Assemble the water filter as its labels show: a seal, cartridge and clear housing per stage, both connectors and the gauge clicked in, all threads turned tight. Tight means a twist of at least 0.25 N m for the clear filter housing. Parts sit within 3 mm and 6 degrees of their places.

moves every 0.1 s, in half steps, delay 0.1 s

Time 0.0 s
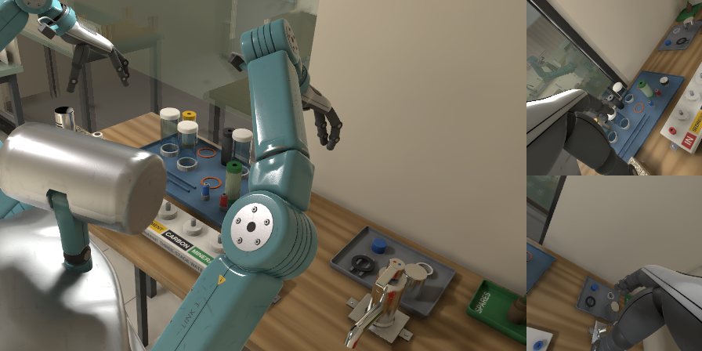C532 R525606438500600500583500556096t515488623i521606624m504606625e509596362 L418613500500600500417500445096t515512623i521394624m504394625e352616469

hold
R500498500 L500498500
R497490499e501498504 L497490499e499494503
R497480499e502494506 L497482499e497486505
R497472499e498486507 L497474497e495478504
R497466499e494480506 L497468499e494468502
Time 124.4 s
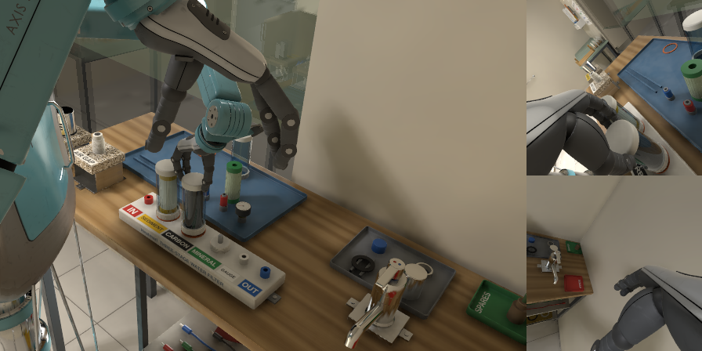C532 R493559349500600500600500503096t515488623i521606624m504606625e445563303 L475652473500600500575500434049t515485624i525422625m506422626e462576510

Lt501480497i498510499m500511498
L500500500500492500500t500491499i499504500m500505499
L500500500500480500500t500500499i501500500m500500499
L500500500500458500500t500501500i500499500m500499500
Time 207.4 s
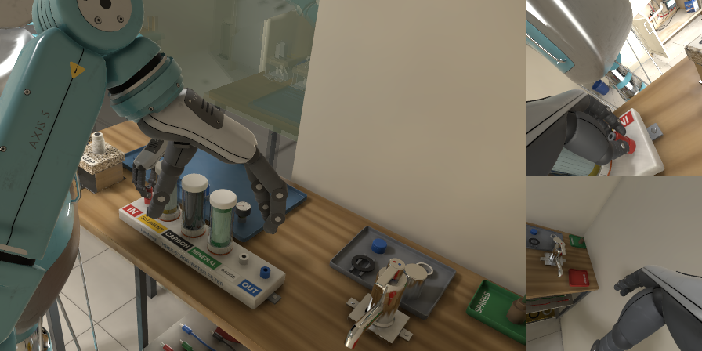C532 R492579349500600500600500503096t515488623i521606624m504606625e446582302 L444679498499600493547507588008t516466624i524445625m504442625e410596556

hold
L497520500
L497514500
L497510500
L497506500
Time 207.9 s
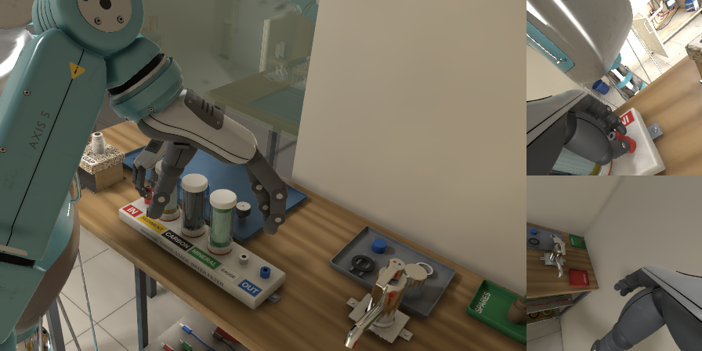C532 R493579349500600500600500503096t515488623i521606624m504606625e446582302 L444679497499600493547507588008t518466624i525445625m506442625e410596556

L497502500
L497498500
L499496499
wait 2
L497498500t500481493i498508497m500510496
L497500500t500495499i499502499m500502499
Lt500501500i500499500m500499500
L500498500t500501500i500498500m500499500
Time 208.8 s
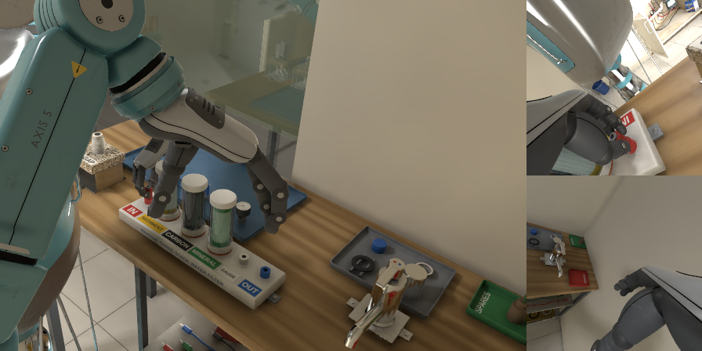C532 R493579349500600500600500503096t515488623i521606624m504606625e446582302 L444678497499600493547507588010t518467625i525444625m506441626e409596556

L500478500t500501500i500498500m500498500
L500454500t500502500i500497500
L500426500t499506499i500492500m500494499
L501406501500498500500t499511499i500487500m500489499
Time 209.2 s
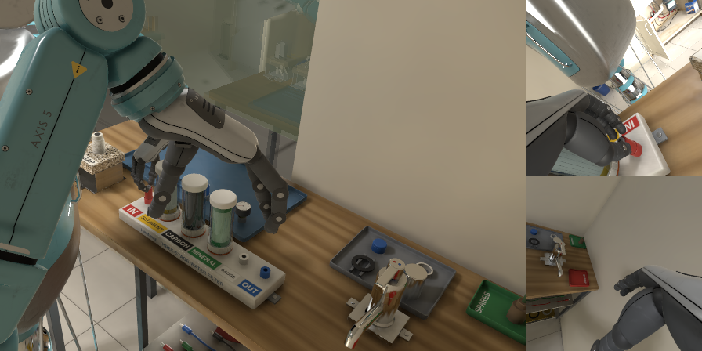C532 R493579349500600500600500503096t515488623i521606624m504606625e446582302 L444672497499600493547507588015t517470625i525441625m506438626e407596556

L509398505500492500500t498514500i499483501m500485500
L517402508500484500500t499510500m500489500
L530420514501470501500t499505500i499493500
L541442521503458500500
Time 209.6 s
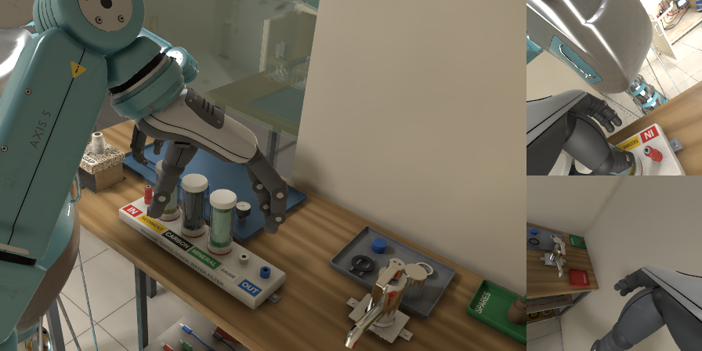C532 R493579349500600500600500503096t515488623i521606624m504606625e446582302 L446651499500600493539506592044t516483624i524424626m506423625e399594557

L559474530504440501500
L572504537504426501500
L577534538503420503500
L577554538504420501500
